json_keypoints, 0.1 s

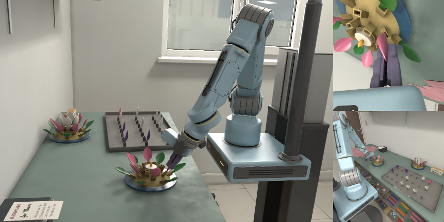R 409 304 72, 44 -16 -88, -68 59 -44, 3. Base. Camera 580 1236 508, -15 -95 -27, -99 14 4
{"arm": {"points": [356.3, 322.5, 178.0, 416.6, 296.8, 76.8, 401.2, 310.2, 66.8]}, "base": [0.0, 0.0, 0.000]}

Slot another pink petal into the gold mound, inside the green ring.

{"arm": {"points": [356.4, 322.5, 177.9, 421.1, 292.8, 79.7, 397.0, 313.9, 63.9]}}
